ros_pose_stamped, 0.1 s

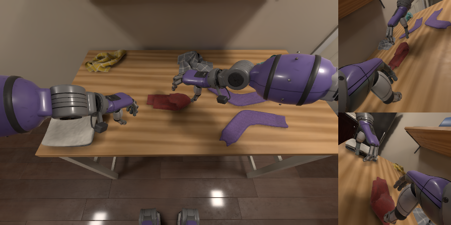R 524 -60 874, 14 25 -96, 49 83 28, 74, tips 15 3 124, 21 91 126, 4 91 125, -13 92 122. L 419 150 862, 0 -1 -100, -82 57 -1, 32, tips 15 -23 124, 21 -70 125, 4 -70 125, -13 -70 121. Base. Head 0 57. Camera 154 0 1307, 54 0 -84, 0 -100 0
right_pose: {position: {x: 0.5244, y: -0.0604, z: 0.8742}, orientation: {x: 0.261, y: 0.955, z: 0.138, w: 0.036}}
right_gripper: {position: 0.0736}
right_thumb: {thumb_x: 0.0153, thumb_y: 0.0026, thumb_z: 0.1244}
right_index: {index_x: 0.0213, index_y: 0.0913, index_z: 0.1257}
right_middle: {middle_x: 0.0042, middle_y: 0.0911, middle_z: 0.1252}
right_ring: {ring_x: -0.0126, ring_y: 0.0915, ring_z: 0.1216}
left_pose: {position: {x: 0.4195, y: 0.1502, z: 0.8618}, orientation: {x: -0.461, y: 0.887, z: -0.003, w: 0.001}}
left_gripper: {position: 0.0317}
left_thumb: {thumb_x: 0.0149, thumb_y: -0.0235, thumb_z: 0.1241}
left_index: {index_x: 0.0210, index_y: -0.0703, index_z: 0.1251}
left_middle: {middle_x: 0.0039, middle_y: -0.0700, middle_z: 0.1251}
left_ring: {ring_x: -0.0127, ring_y: -0.0703, ring_z: 0.1213}
base: {forward: 0.0000, left: 0.0000, turn_left: 0.000}
head: {pan: -0.001, tilt: 0.999}

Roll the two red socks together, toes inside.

right_pose: {position: {x: 0.5261, y: -0.0587, z: 0.8704}, orientation: {x: 0.269, y: 0.955, z: 0.117, w: 0.034}}
right_gripper: {position: 0.0743}
right_thumb: {thumb_x: 0.0154, thumb_y: 0.0022, thumb_z: 0.1243}
right_index: {index_x: 0.0212, index_y: 0.0912, index_z: 0.1257}
right_middle: {middle_x: 0.0043, middle_y: 0.0913, middle_z: 0.1252}
right_ring: {ring_x: -0.0125, ring_y: 0.0914, ring_z: 0.1219}
left_pose: {position: {x: 0.4196, y: 0.1501, z: 0.8623}, orientation: {x: -0.461, y: 0.887, z: -0.004, w: 0.001}}
left_index: {index_x: 0.0207, index_y: -0.0700, index_z: 0.1249}
left_middle: {middle_x: 0.0038, middle_y: -0.0701, middle_z: 0.1251}
base: {forward: -0.0001, left: -0.0001, turn_left: 0.000}
